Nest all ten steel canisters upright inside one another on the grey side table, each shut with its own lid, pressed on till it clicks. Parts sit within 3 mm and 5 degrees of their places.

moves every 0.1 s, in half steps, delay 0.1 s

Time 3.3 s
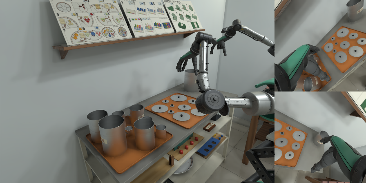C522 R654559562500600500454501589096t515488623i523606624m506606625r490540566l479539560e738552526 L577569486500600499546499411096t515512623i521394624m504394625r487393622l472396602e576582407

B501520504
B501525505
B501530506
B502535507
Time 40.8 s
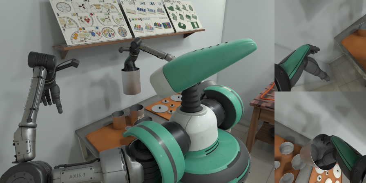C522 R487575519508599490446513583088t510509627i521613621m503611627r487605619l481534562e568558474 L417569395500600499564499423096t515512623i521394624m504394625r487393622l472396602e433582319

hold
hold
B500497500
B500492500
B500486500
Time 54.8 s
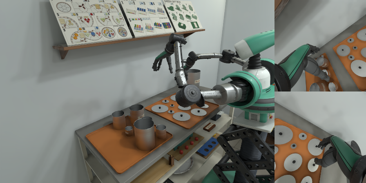C522 R591612570507599489450513586042t515518624i523575626m506575625r490540566l478539560e681569581 L543569504500600499564499423096t515512623i521394624m504394625r487393622l472396602e559582427

R447510407499470501500
R448510406501472501500
R448512406501472501500
R448516409499472501500
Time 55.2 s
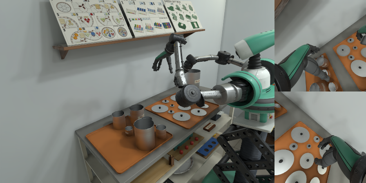C522 R580614549509599491433513573042t515518624i523575626m506575625r490540566l478539560e669570574 L543569504500600499564499423096t515512623i521394624m504394625r487393622l472396602e559582427

R457522425499476501500
R471526449500482503500
R485518475500490503500
hold
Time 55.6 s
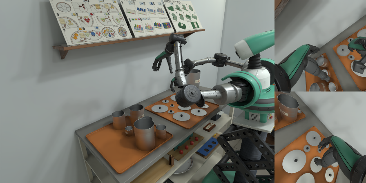C522 R570619533510599493421512560042t515518624i523575626m506575625r490540566l478539560e660572565 L542569504500600499564499423096t515512623i521394624m504394625r487393622l472396602e559582427

R500500500500500500500
hold
hold
hold
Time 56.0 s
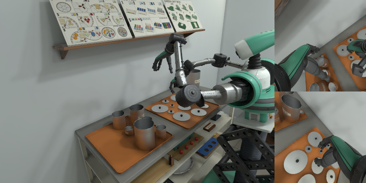C522 R570620532510599493420512559042t515518624i523575626m506575625r490540566l478539560e659573565 L543569504500600499564499423096t515512623i521394624m504394625r487393622l472396602e559582427

R501498501 B499502500
B498507500
B497512500
B496517500
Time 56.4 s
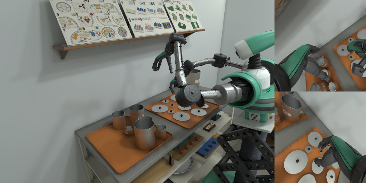C522 R570620532510599493420512559042t515518624i523575626m506575625r490540566l478539560e658573564 L542568503500600499564499423096t515512623i521394624m504394625r487393622l472396602e558582426

B494522500
B493526500
B492529500
B491533500
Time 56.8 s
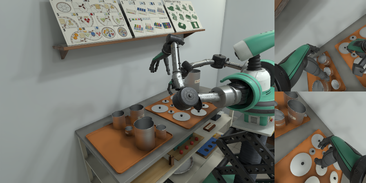C522 R564620524510599493420512559042t515518624i523575626m506575625r490540566l478539560e653573556 L536569495500600499564499423096t515512623i521394624m504394625r487393622l472396602e553582419

B490538500
B489541500
B489543500
B488545500
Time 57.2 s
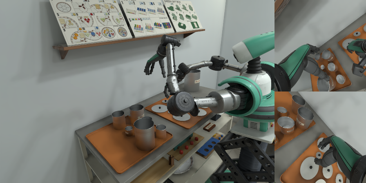C522 R554620510510599493420512559042t515518624i523575626m506575625r490540566l478539560e643573542 L527569481500600499564499423096t515512623i521394624m504394625r487393622l472396602e543582405

B488547500
B487548500
B487549500
B487549500
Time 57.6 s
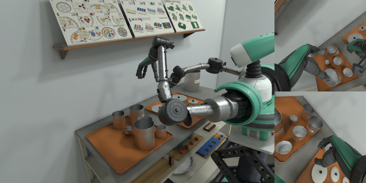C522 R542620493510599493420512559042t515518624i523575626m506575625r490540566l478539560e631573525 L515569464500600499564499423096t515512623i521394624m504394625r487393622l472396602e531582388

B487549500
B487548500
B488547500
B488545500
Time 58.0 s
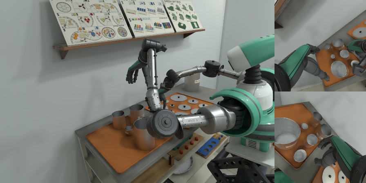C522 R529620474510599493420512559042t515518624i523575626m506575625r490540566l478539560e619573507 L502569446500600499564499423096t515512623i521394624m504394625r487393622l472396602e518582370

B489543500
B490540500
B490536500
B491532500
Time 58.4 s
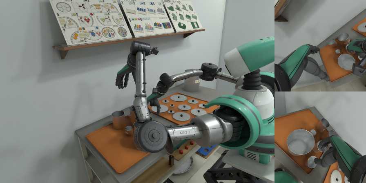C522 R518620458510599493420512559042t515518624i523575626m506575625r490540566l478539560e607573491 L491569430500600500564499423096t515512623i521394624m504394625r487393622l472396602e507582354

B492529500
B493525500
B495520500
B496515500
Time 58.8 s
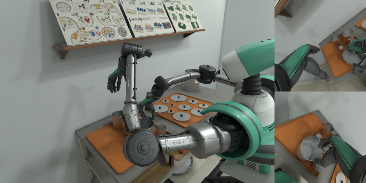C522 R510620447510599493420512559042t515518624i523575626m506575625r490540566l478539560e600573480 L483569419500600500564499423096t515512623i521394624m504394625r487393622l472396602e499582343

B497511500
B499506500
hold
hold
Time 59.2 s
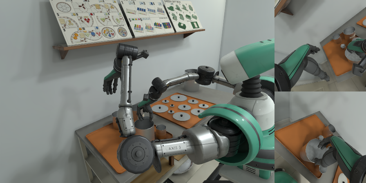C522 R507620443510599493420512559042t515518624i523575626m506575625r490540566l478539560e597573476 L480569414500600500564499423096t515512623i521394624m504394625r487393622l472396602e496582338

hold
hold
hold
hold
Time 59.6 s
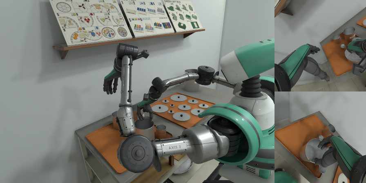C522 R507620444510599493420512559042t515518624i523575626m506575625r490540566l478539560e597573476 L480569415500600499564499423096t515512623i521394624m504394625r487393622l472396602e496582339

hold
hold
Rt500507500i498514500m498512500r500499505l502497500
Rr500502508
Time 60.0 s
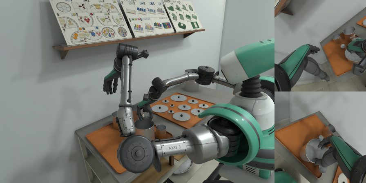C522 R507620444510599493420512559042t515518624i523575626m506575625r490540566l478539560e597573476 L480569415500600499564499423096t515512623i521394624m504394625r487393622l472396602e496582339

Ri498512499m498511500r499502508l502497500
Rt500502500m499505500r498503508l502497502
Rr499503508
Rr499504508
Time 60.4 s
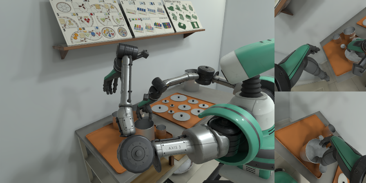C522 R507620443510599493420512559048t515525624i521589625m504588626r489541576l480535561e597573476 L480569415500600499564499423096t515512623i521394624m504394625r487393622l472396602e496582339

Rr500505508
Rr500505508
Rr500506508
Rr500506508
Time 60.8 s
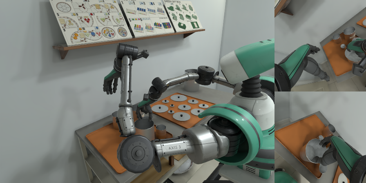C522 R507620443510599493420512559049t515525624i521589625m504589626r489547586l481534562e597573476 L480569415500600499564499423096t515512623i521394624m504394625r487393622l472396602e496582339

Rr500507507
Rr500508507
R500502500r500508507
R493516499r500509506
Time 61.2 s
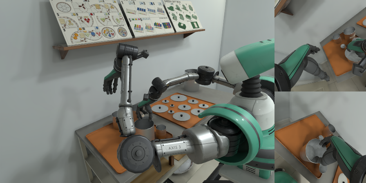C522 R507620443510599493420512559049t515525624i521589625m504589626r488555596l482534562e597573476 L480569415500600499564499423096t515512623i521394624m504394625r487393622l472396602e496582339

R487532499r500510506
R490544499r500508505
R496552499r500505504
R500554500r500503504
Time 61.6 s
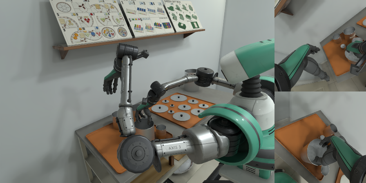C522 R505626443510599493420512558049t515525624i521589625m504589626r488566604l482534562e595575475 L480569415500600499564499423096t515512623i521394624m504394625r487393622l472396602e496582339

R500546500r500503504
R501528501r500503504
Rr500503503
Rm500501499r500503503
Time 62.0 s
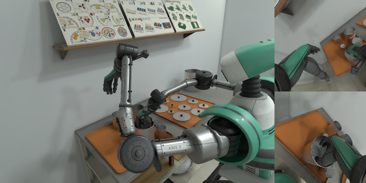C522 R505635443510599493420512558049t515525624i521589625m504589626r488571609l482534562e595579475 L480569415500600499564499423096t515512623i521394624m504394625r487393622l472396602e496582339

Rt500499500m501502499r500504503
Rt499490500i500504501m500509500r499494503
Rt501475500i500503501m500515500r499503503
Rt505469500i500503500m499515499r500510502
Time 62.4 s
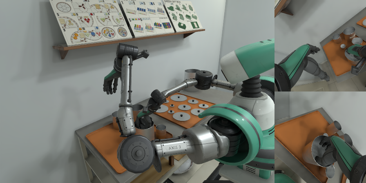C522 R506635443510599493420512559051t515526624i521592626m504590626r488571614l482534562e595579475 L480569415500600499564499423096t515512623i521394624m504394625r487393622l472396602e496582339

Rt510464499i500505500m499516499r500514502
Rt511464497m498516498r500511502
Rt511462495m497516498r500507502
Rt509461493i500505499m496516498r500510501
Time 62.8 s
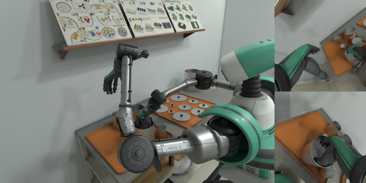C522 R505635444509599494420511559062t518519627i521597626m505593628r488582617l482534562e595579476 L480569415500600499564499423096t515512623i521394624m504394625r487393622l472396602e496582339

Rt506461493i500505499r500514500
Ri500505499m495516497r500514500
hold
hold
R500498500
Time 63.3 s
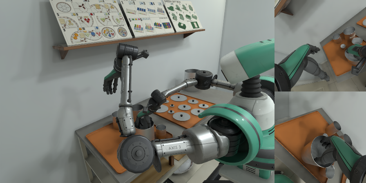C522 R505635443509599494420511559069t517516628i521603625m503597629r489587619l482534562e595579475 L480569415500600499564499423096t515512623i521394624m504394625r487393622l472396602e496582339

R500492500
R501482499
R501474499
R500480500
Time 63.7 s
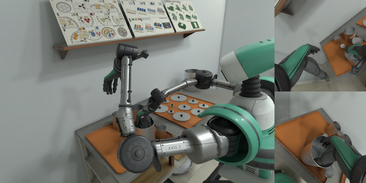C522 R505633443510599493420512558070t517515628i521603625m502596629r489587619l482534562e595579475 L480569415500600499564499423096t515512623i521394624m504394625r487393622l472396602e496582339

R500488500
hold
hold
R501472501500502500500
